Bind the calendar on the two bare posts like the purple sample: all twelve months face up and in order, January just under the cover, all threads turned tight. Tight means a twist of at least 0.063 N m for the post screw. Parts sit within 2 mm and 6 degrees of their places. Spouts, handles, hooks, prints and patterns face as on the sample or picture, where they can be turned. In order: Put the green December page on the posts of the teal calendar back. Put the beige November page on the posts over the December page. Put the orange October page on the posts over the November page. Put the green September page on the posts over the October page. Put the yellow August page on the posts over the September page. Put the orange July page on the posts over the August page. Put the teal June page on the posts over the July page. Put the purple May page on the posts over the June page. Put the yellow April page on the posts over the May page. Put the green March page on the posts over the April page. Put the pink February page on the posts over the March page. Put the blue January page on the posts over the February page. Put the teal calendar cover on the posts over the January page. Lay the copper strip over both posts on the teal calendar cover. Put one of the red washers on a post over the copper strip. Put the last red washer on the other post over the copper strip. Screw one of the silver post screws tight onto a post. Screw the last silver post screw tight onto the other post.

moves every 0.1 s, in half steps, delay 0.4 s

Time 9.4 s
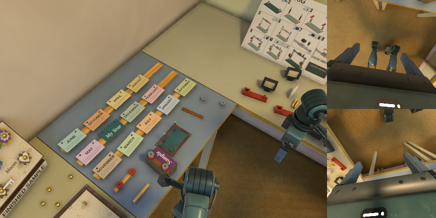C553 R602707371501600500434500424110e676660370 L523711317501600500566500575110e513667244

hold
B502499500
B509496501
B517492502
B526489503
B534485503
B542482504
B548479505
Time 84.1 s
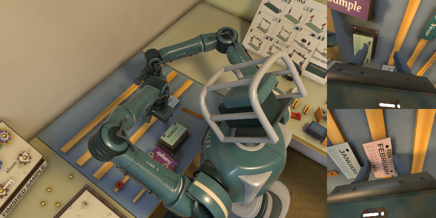C553 R495764473501600500418501558057e566697488 L496745416501600499422501562068e468669351

R500496497 L404524512
R504480489 L408528511500502503500
R509462476e506472495 L417534510498504501500
R520454447 L440536507
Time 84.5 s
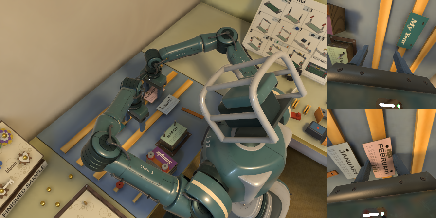C553 R495764473501600500418501558057e566697488 L475749419501600499423501564068e463675347

R531454419500502500500 L465532506
R536456405 L485518504
R538460401 L496506501501500502500
R539462398 L500500500
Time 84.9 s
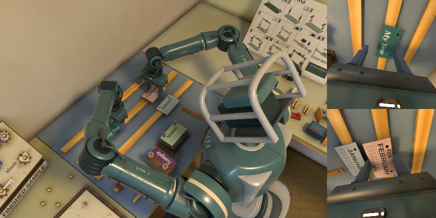C553 R496758469501600500418500558057e567694488 L456756421501600499424502565068e459683348

R539462398499502498500e488460477
R537464400
R536466398
R537478400498502501500
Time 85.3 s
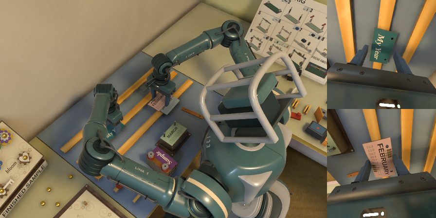C553 R504749449501600501419500559057e568687486 L453759422500600499424501565068e458687350

R538492404
R526516435
R512536469e478500487
R504534489
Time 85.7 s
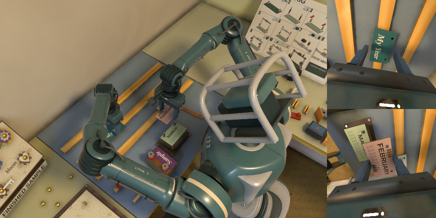C553 R512741427501600501420500559057e564679480 L453759422500600499424501565068e458687349

R500522497
R500516500
R498512501
R500508500500500500503
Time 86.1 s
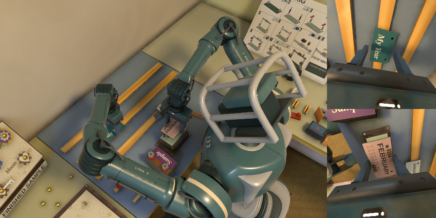C553 R517746415500600501420500560057e559676475 L453759422500600499424501565068e458686349

hold
R500500500
hold
hold
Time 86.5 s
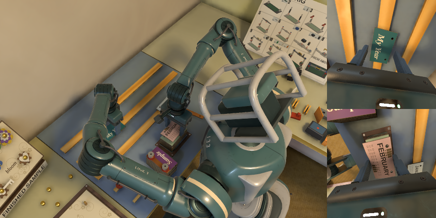C553 R517749415500600500420500560058e557677475 L453759422500600499424501565068e458686350

hold
hold
hold
hold
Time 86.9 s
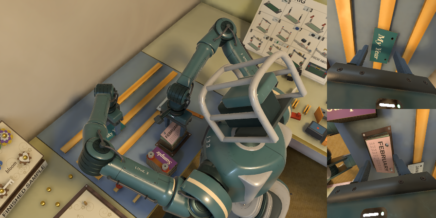C553 R517749415501600500420500560060e557677475 L453759422500600499424501565068e458686350

R498482507500500500510
R497466520
R493470550
R491486582500498500500
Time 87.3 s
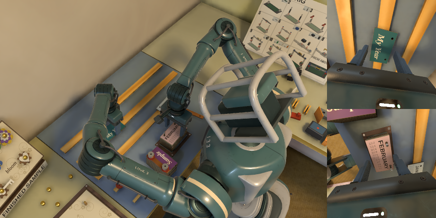C553 R517749415501600500420500560060e557677475 L453759422500600499424501565068e458686350

R489500598
R487510600502498499500
R487520600502498499500
R488526597
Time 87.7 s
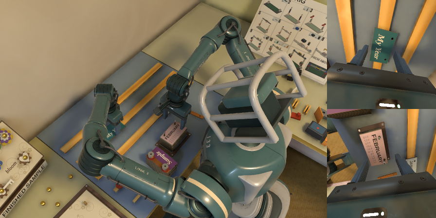C553 R516744423500600500420500560070e562677478 L453759422500600499424501565068e458686349

R489538588500498500500e531528522
R491548574
R494550549
R498544524503498500500
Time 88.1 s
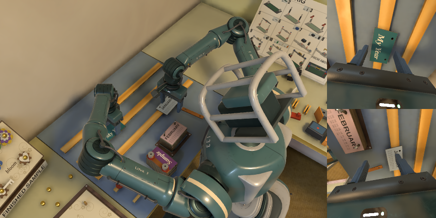C553 R513747444501600500419501559070e572684486 L453759422500600499424501565068e458686349

R499526508
hold
hold
hold
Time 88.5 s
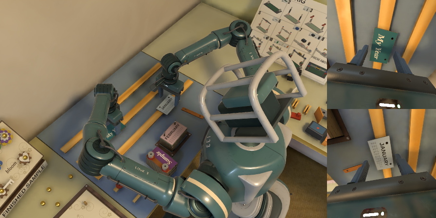C553 R511756458501600500418501558070e577690490 L453759422500600499424501565068e458686349

hold
R500520497
R500536497
R500530500
R500510500
hold
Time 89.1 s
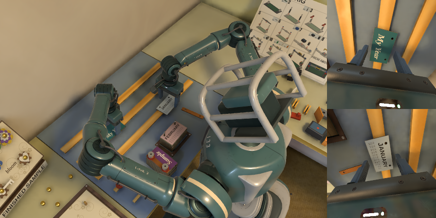C553 R511759458501600501418500557070e577691491 L453759422500600499424501565068e458686350

hold
R500500500498500501489
hold
hold
